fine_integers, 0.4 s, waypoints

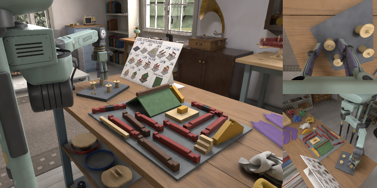R 660 522 874, 0 0 -100, 2 -100 0, 50. Base. Camera 65 -613 1253, 58 73 -37, 78 -62 0
65982,52204,87450,-31408,-256,-15,5004,0,0,0

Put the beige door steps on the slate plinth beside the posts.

65562,45558,90978,-31362,-275,4,5450,-48,-29,-3
